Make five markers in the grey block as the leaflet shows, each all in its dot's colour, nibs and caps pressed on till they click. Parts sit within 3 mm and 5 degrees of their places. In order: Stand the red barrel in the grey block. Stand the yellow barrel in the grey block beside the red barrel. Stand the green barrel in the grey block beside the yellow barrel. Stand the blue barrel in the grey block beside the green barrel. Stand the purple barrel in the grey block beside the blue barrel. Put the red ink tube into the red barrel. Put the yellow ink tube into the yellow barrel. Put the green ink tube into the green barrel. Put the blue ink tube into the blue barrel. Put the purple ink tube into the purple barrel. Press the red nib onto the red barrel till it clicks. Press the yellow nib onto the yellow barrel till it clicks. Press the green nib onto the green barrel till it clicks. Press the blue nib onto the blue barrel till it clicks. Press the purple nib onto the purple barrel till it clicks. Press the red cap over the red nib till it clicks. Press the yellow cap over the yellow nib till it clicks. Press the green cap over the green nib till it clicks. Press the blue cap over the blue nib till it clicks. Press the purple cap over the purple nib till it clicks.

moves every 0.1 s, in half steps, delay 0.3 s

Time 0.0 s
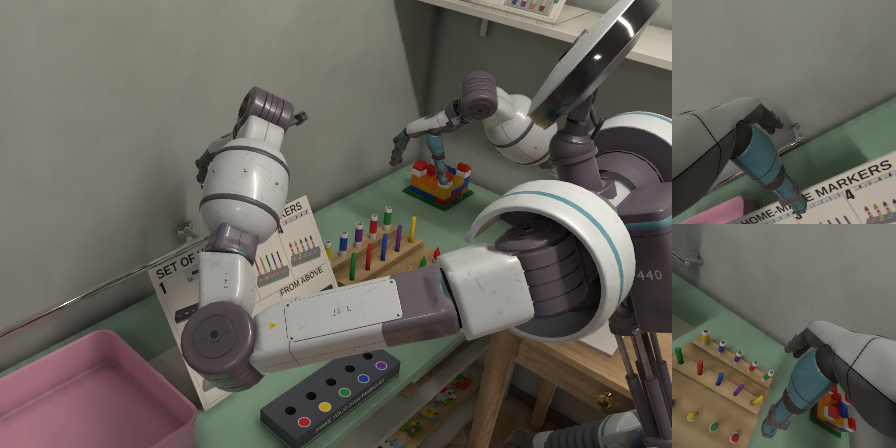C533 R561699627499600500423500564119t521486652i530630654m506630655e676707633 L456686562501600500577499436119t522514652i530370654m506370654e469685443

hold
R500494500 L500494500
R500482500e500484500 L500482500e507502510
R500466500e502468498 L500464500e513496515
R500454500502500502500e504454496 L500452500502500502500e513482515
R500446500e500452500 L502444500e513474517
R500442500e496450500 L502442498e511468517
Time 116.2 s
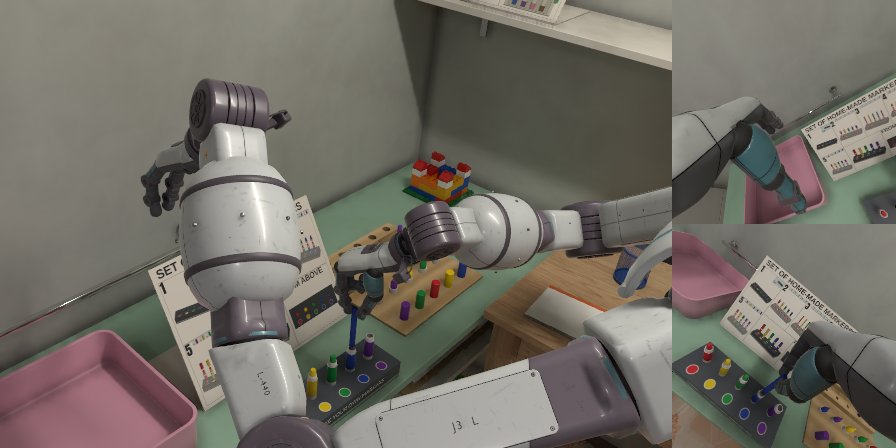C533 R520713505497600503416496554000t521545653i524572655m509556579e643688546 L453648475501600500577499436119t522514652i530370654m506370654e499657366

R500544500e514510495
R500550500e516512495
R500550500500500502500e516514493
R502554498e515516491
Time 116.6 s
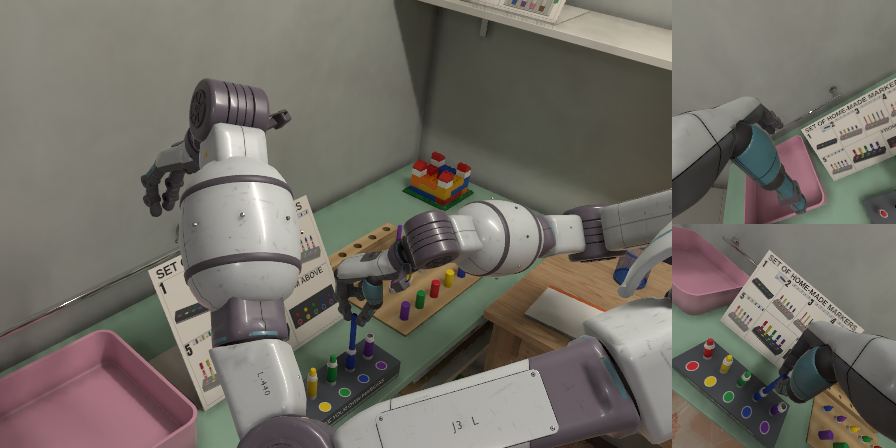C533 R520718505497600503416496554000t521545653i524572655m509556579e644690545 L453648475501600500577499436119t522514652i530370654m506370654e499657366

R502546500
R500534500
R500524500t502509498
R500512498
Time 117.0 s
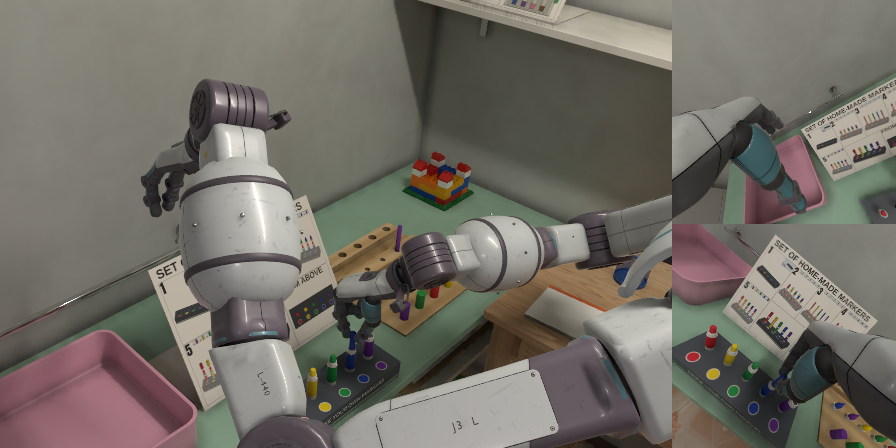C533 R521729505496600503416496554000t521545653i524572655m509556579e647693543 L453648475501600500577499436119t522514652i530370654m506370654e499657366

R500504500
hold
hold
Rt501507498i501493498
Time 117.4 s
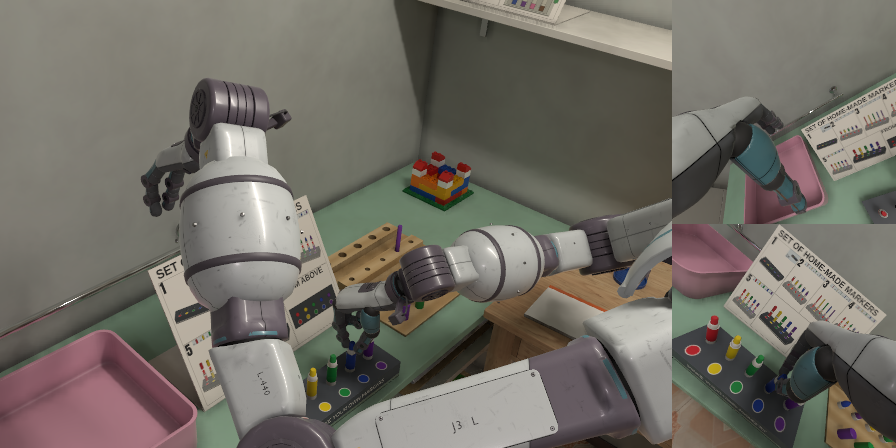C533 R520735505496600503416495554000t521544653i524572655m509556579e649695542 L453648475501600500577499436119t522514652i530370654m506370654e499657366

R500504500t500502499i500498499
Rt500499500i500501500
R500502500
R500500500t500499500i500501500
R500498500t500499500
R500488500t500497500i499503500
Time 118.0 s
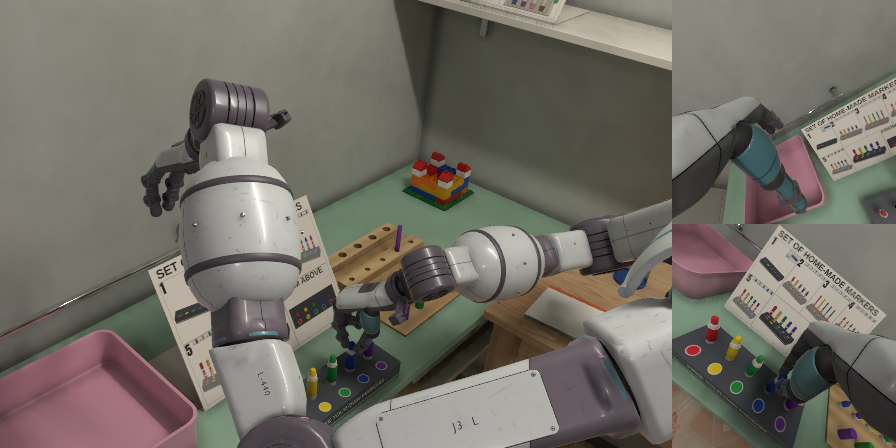C533 R520735505496600503416495554001t521543653i524573655m509556579e649695542 L453648475501600500577499436119t522514652i530370654m506370654e499657366

R500474504t500493500i499507500m500499503
R505464520t501491500i499510500m500497505
R511466541t501490500i499510500m500499509
R520476569498504498500t500492500i499507500m500500508e532470536
R524486590498506498500e544468541
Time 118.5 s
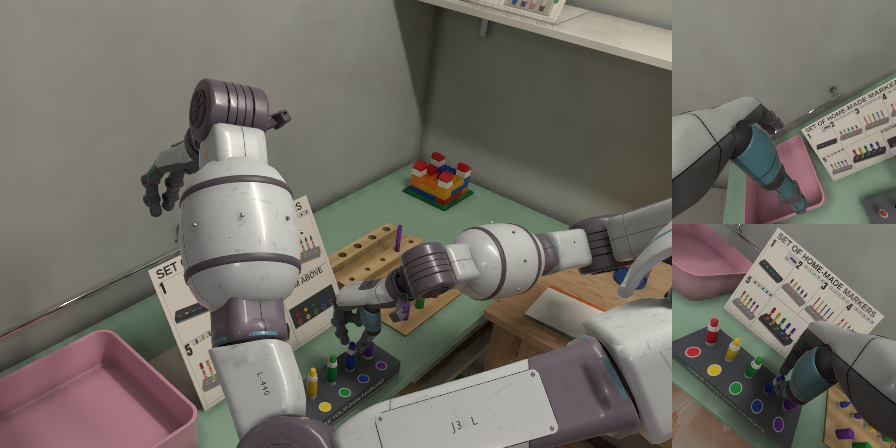C533 R520732505496600503416495554006t521540653i524576655m509555580e648694543 L453648475501600500577499436119t522514652i530370654m506370654e498657366

R526490600500508500500m500500503e550470537
R528496598500510500500m500500503e548476531
R528494600498512500500e544476529
R528496598498512498500m499501502e542476527
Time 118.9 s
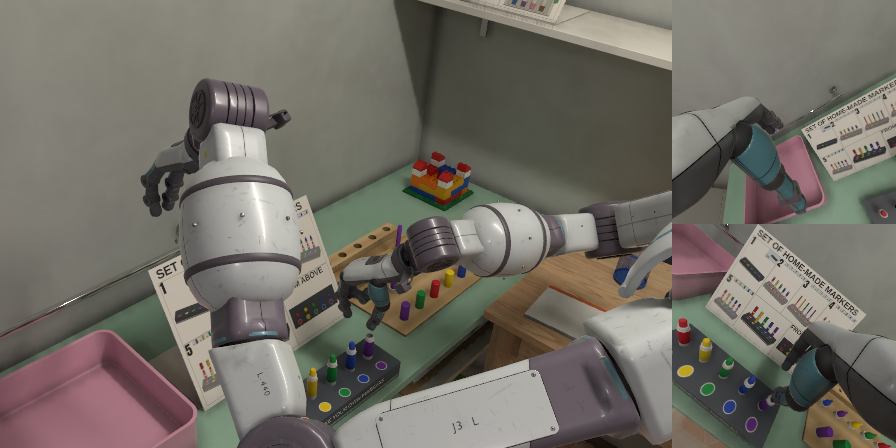C533 R524726519497600502417496556020t521530653i522587655m509554589e655688550 L453648475501600500577499436119t522514652i530370654m506370654e499657366

R528496600500514498500e539476522
R528496600500516500500m500500501e535476520
R528498600498516498500
R528500598498516498500
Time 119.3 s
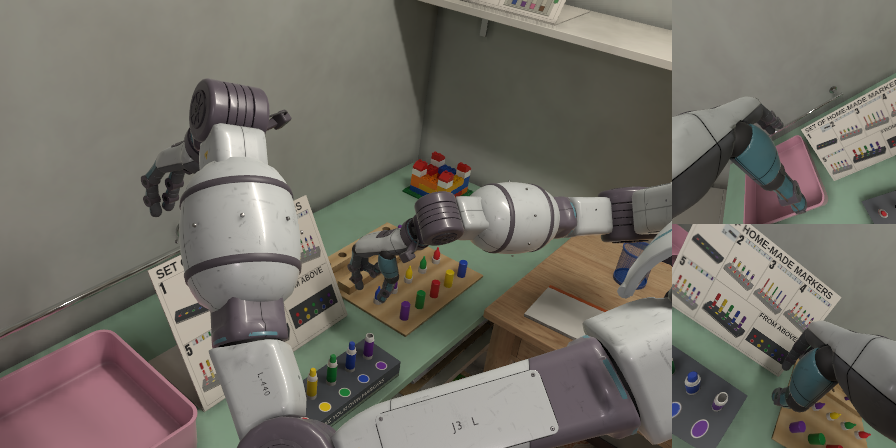C533 R531725541497600502422497562021t521529653i522587655m509554592e665683556 L453648475501600500577499436119t522514652i530370654m506370654e499657366

R526496600500516500500
R528498598500514500500e525478516
R528498600500514498500e523474515
R528498600500514498500e517478513
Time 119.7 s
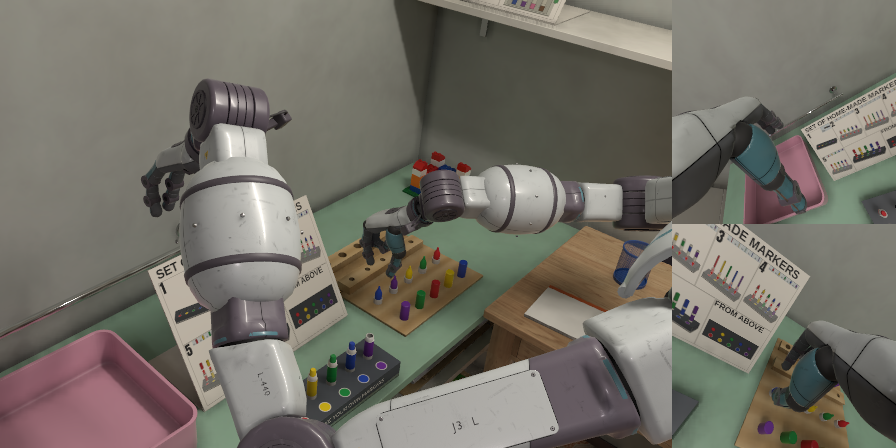C533 R537724563499600500430499571021t521529653i522587655m509554593e672678560 L453648475501600500577499436119t522514652i530370654m506370654e499657366

R528498600500512500500e517480513
R528504598500508500500e517482511
R526500600500506500500e515480511
R528500598502504500500e511480511
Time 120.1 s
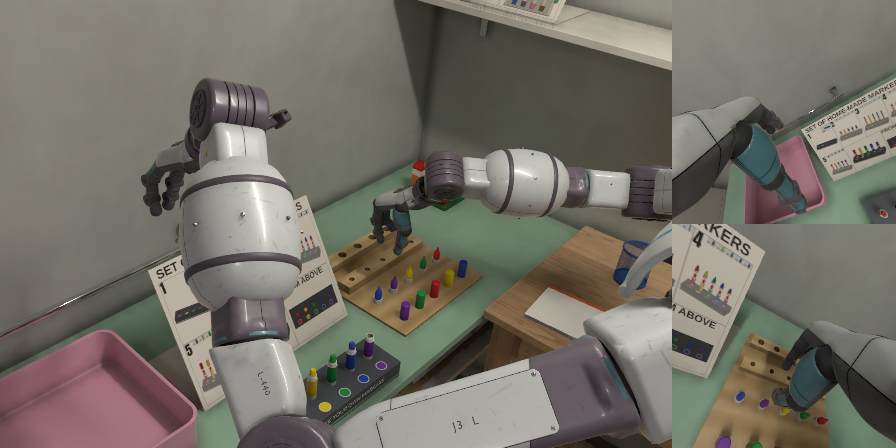C533 R543724585499600500438500578021t521529653i522587655m509554593e677673563 L453648475501600500577499436119t522514652i530370654m506370654e499657366

R526508590e509484509
R523508578
R515512553
R506522524
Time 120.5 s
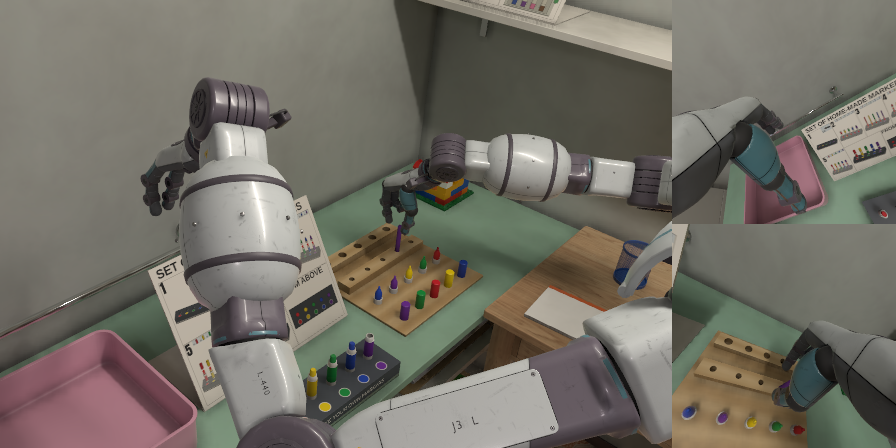C533 R549724606500600499442500581021t521529653i522587655m509554593e680669566 L453648475501600500577499436119t522514652i530370654m506370654e499657366

R502518506
hold
hold
hold
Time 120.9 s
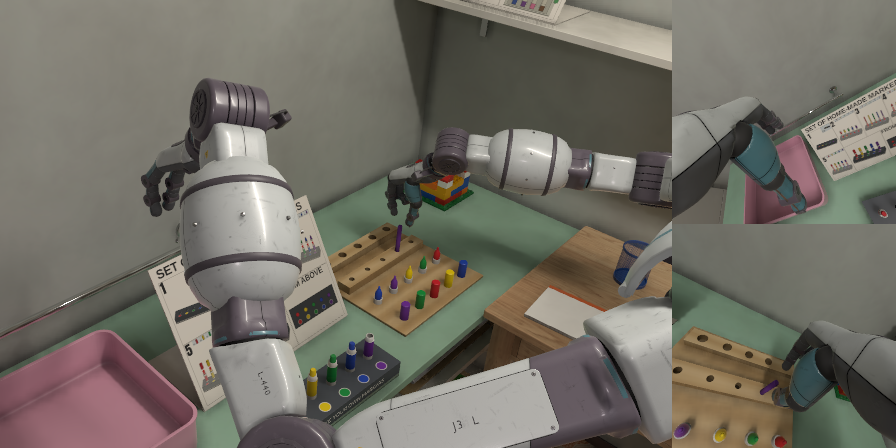C533 R553728618500600500442500581021t521529653i522587655m509554593e680668566 L453648475501600500577499436119t522514652i530370654m506370654e499657366

hold
hold
R500506500t500504500i501495500
R500512500t500506500i501494500
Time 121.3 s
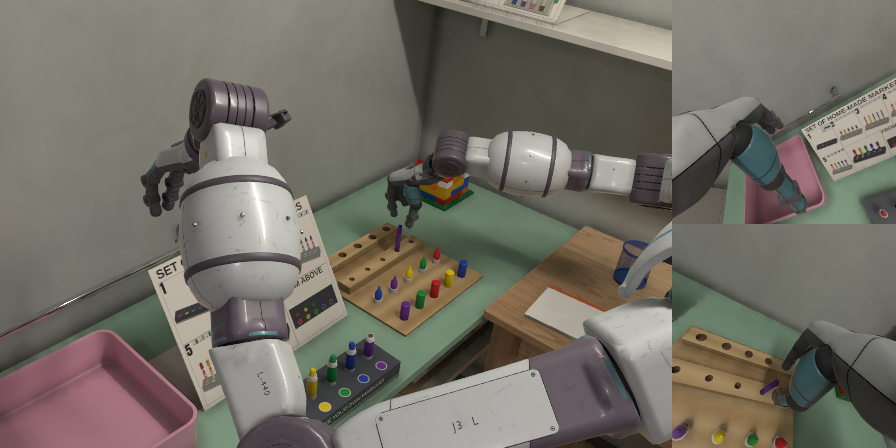C533 R553728619500600500442500581021t521529653i522587655m509554593e681668566 L453648475501600500577499436119t522514652i530370654m506370654e499657366

R500522498i501494500
R500526500t500505500i500494500
R500526500t500504500i500494500
R500522500t500505500i501494500
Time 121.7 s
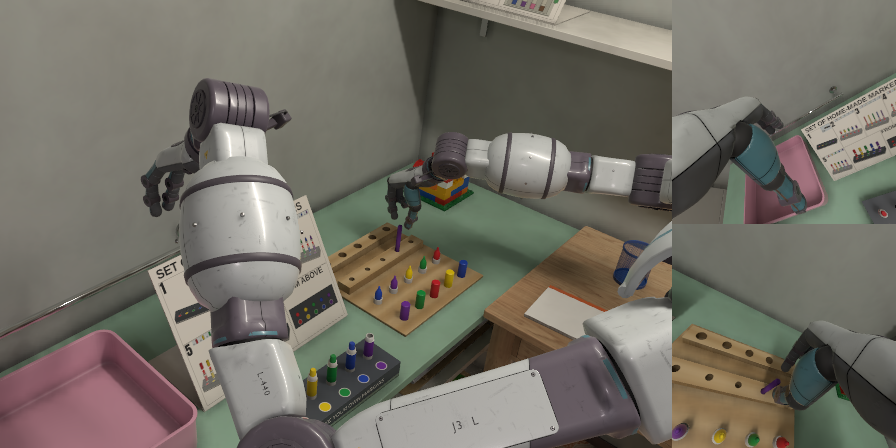C533 R553730618500600500442500581015t521533653i523582655m509554593e680669566 L453648475501600500577499436119t522514652i530370654m506370654e499657366

R500516500t500505500i501494500
R500508500t500505500i501494500
R500502500t500505500i501494500
Rt500505500i501494500
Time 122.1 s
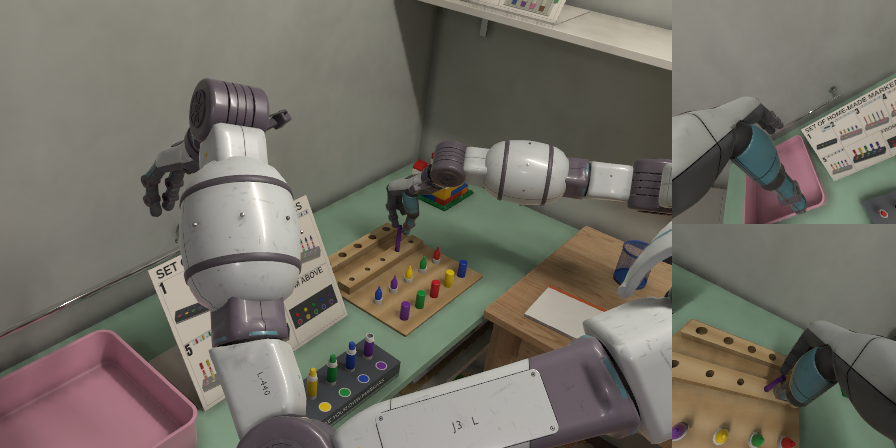C533 R553735619500600500442500581006t522538653i524575655m509554593e680671564 L453648475501600500577499436119t522514652i530370654m506370654e499657366

Rt500502499i500497499
Rt500505498i500494498m500500498
Rt501509497i501491496m500499496
Rt501510497
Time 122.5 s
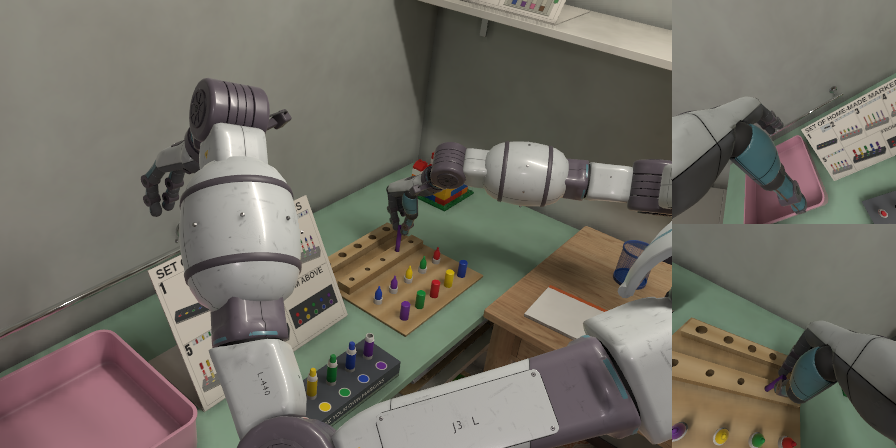C533 R553736619500600500442500581000t522542654i525571656m509554593e680671564 L453648475501600500577499436119t522514652i530370654m506370654e499657366

R500492500t501511497i502490497m500500496
R500482498m500500496
R500474500m500500496
R500472500m500500496
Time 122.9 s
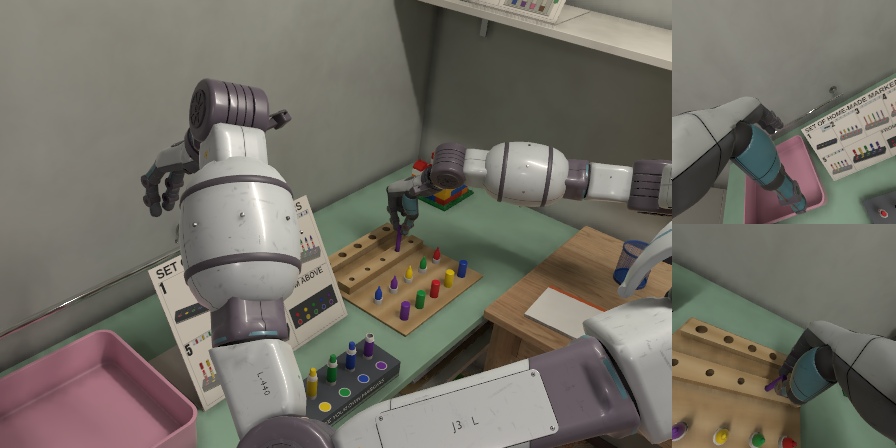C533 R553736619500600500442500581000t521543653i524570655m509553589e680671564 L453648475501600500577499436119t522514652i530370654m506370654e499657366

R500474500
R500478500m500500496
R500488502
hold
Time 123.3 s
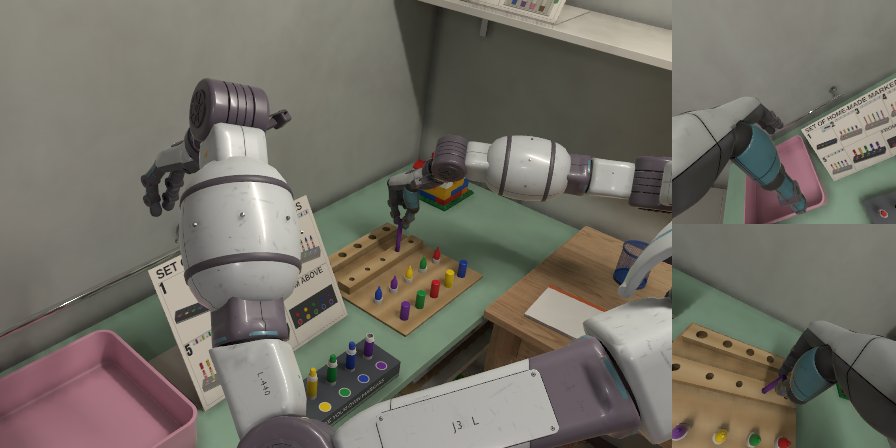C533 R553730618499600500442499581000t521543653i525570655m509554584e680670565 L453648475501600500577499436119t522514652i530370654m506370654e499657366

R500500500m500501498
hold
R500498498
R497492488t502510497m500501499
R494484472e500494504
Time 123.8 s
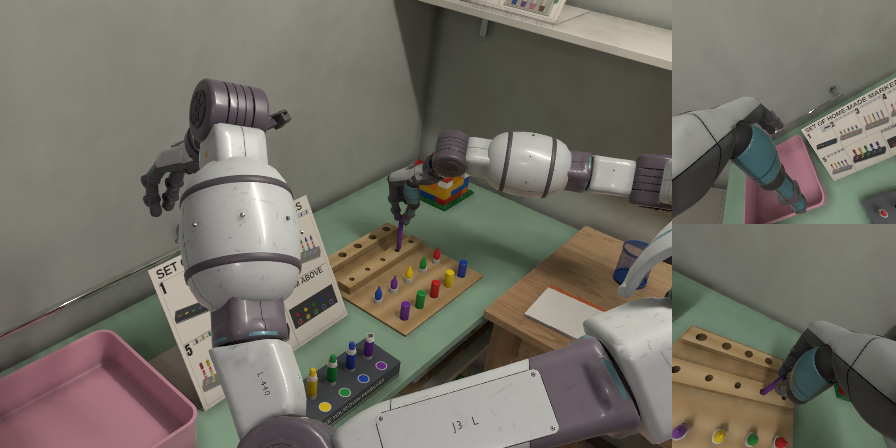C533 R553728618500600500442500581000t521543653i525570655m509554580e680669566 L453648475501600500577499436119t522514652i530370654m506370654e499657366

R489480449e500496502
R485478427500498498500e498502500
R480478409500494500500e496506496
R476476402500492500500e496508496
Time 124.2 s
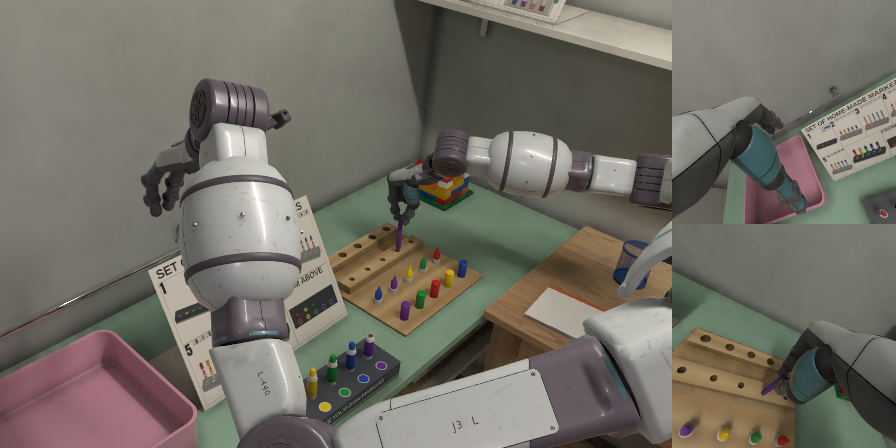C533 R552726615499600500442500581000t521543653i525570655m509555579e681668566 L453648475501600500577499436119t522514652i530370654m506370654e499657366

R476474400500488500500e492508496
R478480398498486500500e490510495
R476480398500484500500e488510495
R476480398500482500500e484510495
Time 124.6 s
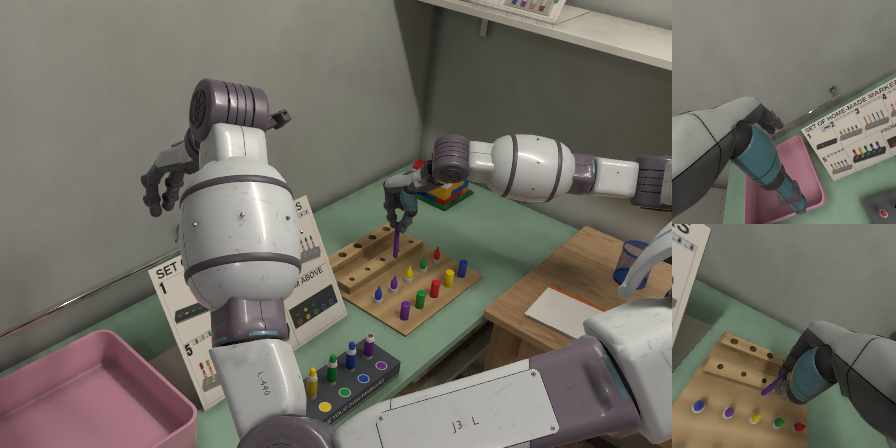C533 R548721597499600501439499579000t521543653i525570655m509556579e681669565 L453648475501600500577499436119t522514652i530370654m506370654e499657366

R476480398500480500500e482510495
R476478398500480502500e478510495
R476480398500482502500e474512492
R476482398500484500500e469514490
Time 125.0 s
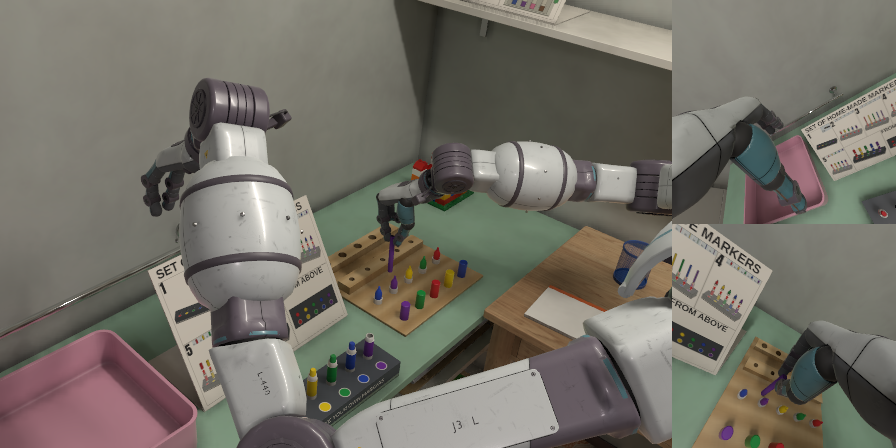C533 R543717575499600502430498572000t521543653i525570655m509556579e678671564 L453648475501600500577499436119t522514652i530370654m506370654e499657366

R476480400500484500500e463514490
R476482398498486500500t503509498e459518487
R478486398498490500500e453522483
R476482400500492502500e447520479
